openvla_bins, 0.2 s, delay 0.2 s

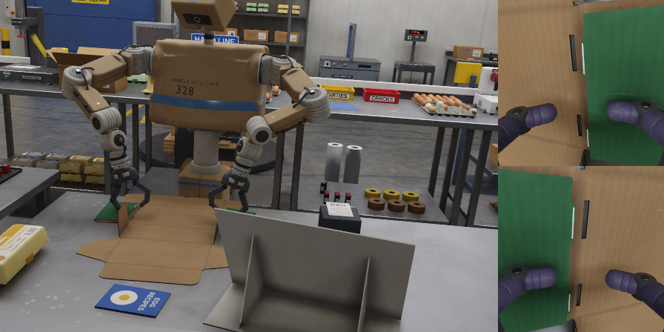R -380 143 1735, 25 95 19, 97 -23 -10, 40, tips 0 -29 130, 0 28 130. L -85 158 1723, -37 91 22, 93 37 4, 41, tips 0 30 131, 0 -28 131. Base. Camera 693, 6 -95 -30

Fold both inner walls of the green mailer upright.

118 105 121 130 126 140 61 128 128 128 128 128 128 142 108 121 126 132 114 60 128 128 128 128 128 128 128 128 128
